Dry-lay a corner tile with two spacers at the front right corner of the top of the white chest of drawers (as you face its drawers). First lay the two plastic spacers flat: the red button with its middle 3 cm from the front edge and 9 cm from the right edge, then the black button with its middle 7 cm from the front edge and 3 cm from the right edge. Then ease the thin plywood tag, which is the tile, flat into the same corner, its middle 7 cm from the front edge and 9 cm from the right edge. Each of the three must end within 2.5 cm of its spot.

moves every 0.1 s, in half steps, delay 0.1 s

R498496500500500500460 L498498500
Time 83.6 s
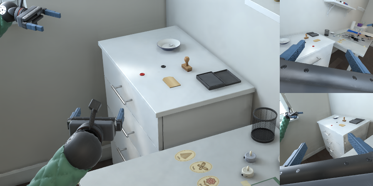C531 R464675520510515598599500490110e364746442 L402677691589507455455509411110e259753692

R499498508498498489460
R499502518496496471460
R501504533492494448460
R505506545489492429460 L498498502
R508508562485490413473e524520554
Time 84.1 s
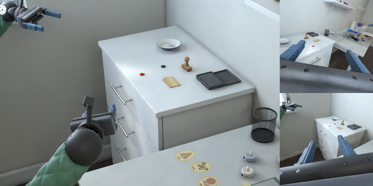C531 R465677526511517598593464495040e366748447 L402677691589507455455509411110e259753693

R508514574483488404500e523522560
R511514583478488395500e526516555
R511516585476486395500e525510546
R511514583474486399500
R511516585472486398500
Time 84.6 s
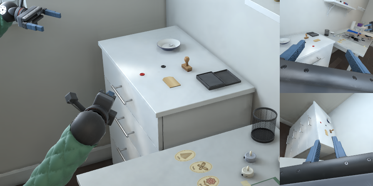C531 R468681546517522596535408515033e371752458 L402677691589507455455509411110e259753693

R511516583469484400500
R511516585467482402500
R513514583465480401500e538488514
R511516583463478403500
R513516585461476403500
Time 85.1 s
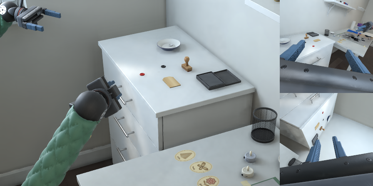C531 R472686572526532591438433541033e381749464 L402677691589507455455509411110e259753693

R511516583460476407500
R511516581456474408500
R511516581454472410500e566458504
R513516583451468411500e571454511
R513516583451466413500
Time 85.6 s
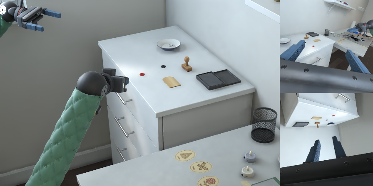C531 R476692595535542584406521528033e397739464 L402677691589507455455509411110e259753693

R513516581449464415500
R514516579446464417500
R513516581446460419500
R512516579445458423500e577436540
R511516581443456424500e575434548
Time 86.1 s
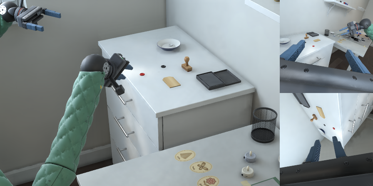C531 R480697618542551575450582472033e417722470 L402677691589507455455509411110e259753693

R511516581441454426500e574428554
R514514579441452428500e574422558
R513516581440448430500e571420564
R513518583438446431500e566418571
R512518579437444435500e559416574
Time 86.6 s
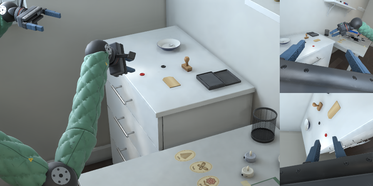C531 R484702641548560564528559424033e436702485 L402677691589507455455509411110e259753693

R512520579440446442500
R512526575449456451500
R514530577459466463500
R515534571471478477500
R512538565480488489500
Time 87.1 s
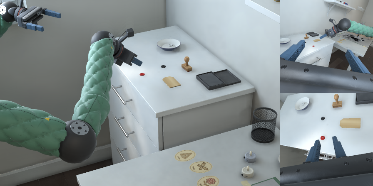C531 R488711662551566555570504429033e446686507 L402677691589507455455509411110e259752692

R510540552490500498500
R508538542496504501500
R507536530498504502500
R505526519
R502518511500502502500
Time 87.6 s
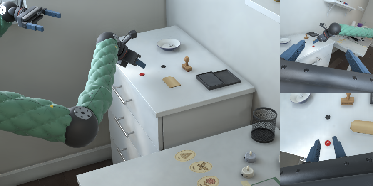C531 R491721673552569550570500428033e445688520 L402677691589507455455509411110e259752692

R499508504
R500502500500502500500
hold
hold
hold
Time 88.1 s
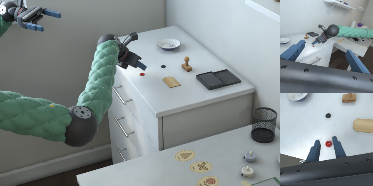C531 R491723674552569550569500427033e444688522 L402677691589507455455509411110e258752692

hold
hold
R499492496
hold
R499494496
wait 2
R502506500
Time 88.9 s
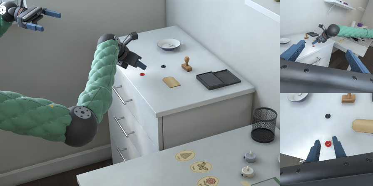C531 R491722674552569550569500427033e445688521 L402677691589507455455509411110e259752692

R506516503
R507522505
R505522505
R504522503
R500518500
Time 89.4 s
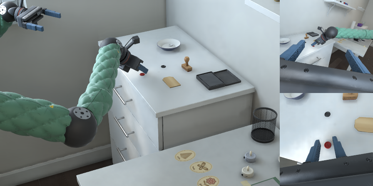C531 R493729675552570549569500427033e443690523 L402677691589507455455509411110e259752692

R498512498
R498508498
hold
hold
hold
R498502498500500500497
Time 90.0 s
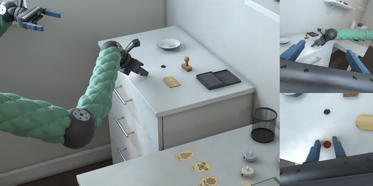C531 R493730675552569550569500427033e443691523 L402677691589507455455509411110e259752692

hold
R498502498500500500497
R498502498498500500497
R500502498498500502497
R501502496500500502497
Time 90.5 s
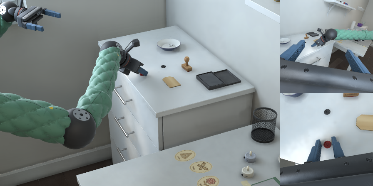C531 R492730676552569550569500428027e443691523 L402677691589507455455509411110e259752692

R501502496500500500497
R501502496500500500497
hold
R498502498500500500497
hold
R498502498500500502497
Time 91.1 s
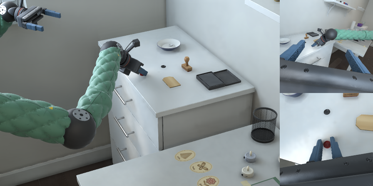C531 R493730675552569550569500428022e443691523 L402677691589507455455509411110e259752692

R498494498
R499482496498500500500
R499472494
R499470492
R499478494
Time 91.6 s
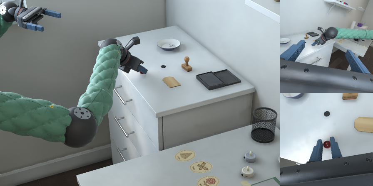C531 R493727675552570549569499428021e444689522 L402677691589507455455509411110e259752692

hold
hold
R500496498
hold
R500494490502500500497
R503492478
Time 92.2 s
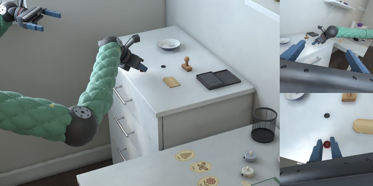C531 R493725674552569550569500428021e444689522 L402677691589507455455509411110e259752692

R507488459500504500500
R509484441500506500500
R514486423500508500500
R516490409500512500500
R517492405500514500500e494510434
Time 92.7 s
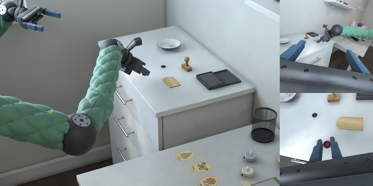C531 R496723657555569546564500423021e445688507 L402677691589507455455509411110e258752692

R516496409500514500500
R515498417500512500500
R516500424500510500500
R513502431500508500500
R512506437500508500500
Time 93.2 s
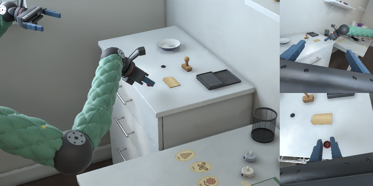C531 R501723636560569540556500417021e443689490 L402677691589507455455509411110e258752692

R508510447
R507516457
R505518468500502500500
R503520480
R502520490
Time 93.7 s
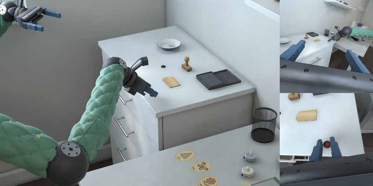C531 R503728626561569538553500415021e441690481 L402677691589507455455509411110e258752692

R499516496
R498508498
R498502498
R498498498
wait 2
R498498498500500500512
hold
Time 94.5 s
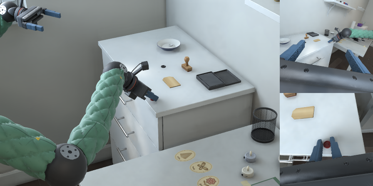C531 R503730625561569538553500415021e440691481 L402677691589507455455509411110e258752692

hold
hold
hold
hold
R498484500
R499468506
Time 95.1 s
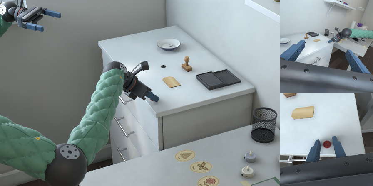C531 R503730625561569538553500415033e441691481 L402677691589507455455509411110e258752692

R504456529500498500500
R507454556500496500500
R511462583500494500500
R512474601502492500500
R515484610502490498500
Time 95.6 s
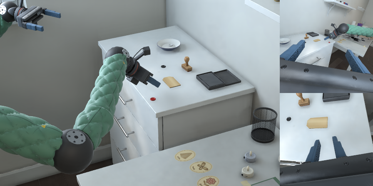C531 R505721643559569541557500418033e445687497 L402677691589507455455509411110e259752692

R514492605500488498500 L496496497
R513494609500488498500
R516496606502490498500
R516500604502490498500
R517500598502492498500
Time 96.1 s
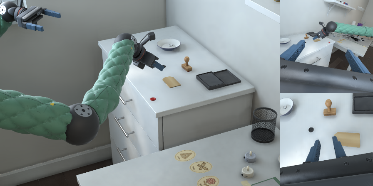C531 R510721672555569547565500424033e446684524 L402677691589507455455509411110e258752692

R515502583502494498500
R514506563500496498500
R512506540
R508502524502498498500
R503500509
